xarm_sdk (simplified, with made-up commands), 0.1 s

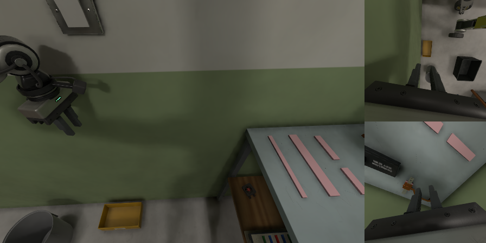R 367 -655 943, 13 -12 -98, 69 73 0, 20. L 420 309 978, 1 -1 -100, -99 15 -1, 24. Base. Camera 120 -2 1309, 69 -2 -72, -3 -100 0
right.set_servo_cartesian([367.3, -654.8, 943.2, -180.0, 10.1, 136.6])
right.set_gripper_position(156)
left.set_servo_cartesian([420.3, 308.9, 977.6, -179.4, -0.5, -98.7])
left.set_gripper_position(186)
base.move(0.0, 0.0, 0.0)

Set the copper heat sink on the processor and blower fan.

right.set_servo_cartesian([374.7, -703.2, 928.1, -179.7, 14.0, 127.6])
left.set_servo_cartesian([420.3, 309.0, 977.5, -179.4, -0.4, -98.7])
base.move(-0.2, 0.0, 0.0)
